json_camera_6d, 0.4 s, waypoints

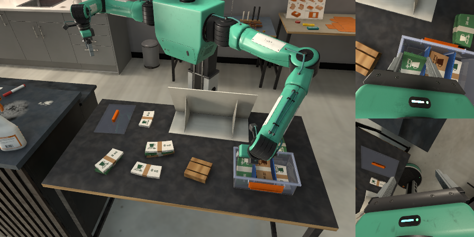R -504 -393 1385, 2 76 64, -45 -57 69, 110. L 296 160 1036, 0 28 96, 99 10 -3, 63. Base. Camera 893, -2 -77 -64
{"right": {"position": [-0.504, -0.393, 1.385], "rotation": [-0.892, 0.303, -0.336, -0.453, -0.569, 0.686], "gripper": 0.110}, "left": {"position": [0.296, 0.160, 1.036], "rotation": [0.108, -0.954, 0.281, 0.994, 0.104, -0.030], "gripper": 0.063}, "base": [0.000, 0.000, 0.000]}

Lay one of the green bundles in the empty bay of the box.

{"right": {"position": [-0.503, -0.393, 1.385], "rotation": [-0.892, 0.303, -0.336, -0.453, -0.570, 0.686], "gripper": 0.110}, "left": {"position": [0.296, 0.161, 1.037], "rotation": [0.104, -0.955, 0.277, 0.995, 0.099, -0.034], "gripper": 0.086}, "base": [0.000, 0.000, 0.000]}
